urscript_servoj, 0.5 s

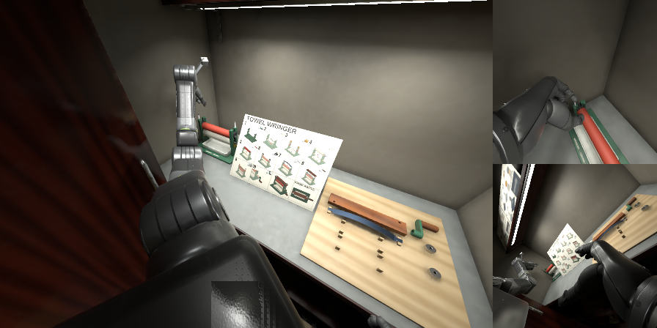R joints -31 12 -2 139 -86 58 -162, 197 -21 182, -28 96 6, 96 27 3, 96, tips 15 -12 123, 21 106 124, 4 106 125, -13 107 122, -28 104 102. L joints 11 63 65 72 8 -86 50, 193 886 284, 47 22 -85, 35 -93 -4, 17, tips 15 -24 125, 15 -69 125, 6 -43 74, -10 -40 66, -22 -39 60. Torso joints 388. Base. Head 63 41. Camera 26 79 588, 34 67 -66, 89 -45 0
servoj([-0.5430, 0.2131, -0.0418, 2.4225, -1.5035, 1.0122, -2.8331]) # right
rq_move(0) # right
set_thumb([0.015, -0.012, 0.123]) # right
set_index([0.021, 0.106, 0.124]) # right
set_middle([0.004, 0.106, 0.125]) # right
set_ring([-0.013, 0.107, 0.122]) # right
set_little([-0.028, 0.104, 0.102]) # right
servoj([0.1987, 1.1066, 1.1276, 1.2564, 0.1474, -1.4944, 0.8813]) # left
rq_move(209) # left
set_thumb([0.015, -0.024, 0.125]) # left
set_index([0.015, -0.069, 0.125]) # left
set_middle([0.006, -0.043, 0.074]) # left
set_ring([-0.010, -0.040, 0.066]) # left
set_little([-0.022, -0.039, 0.060]) # left
set_torso([0.388])
set_base([0.000, 0.000, 0.0000])
set_head([1.0995, 0.7204])

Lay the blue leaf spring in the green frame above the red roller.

rq_move(9) # left
set_thumb([0.015, 0.012, 0.123]) # left
set_index([0.020, -0.104, 0.124]) # left
set_middle([0.006, -0.104, 0.125]) # left
set_little([-0.021, -0.039, 0.060]) # left
set_base([0.000, 0.000, 0.0003])
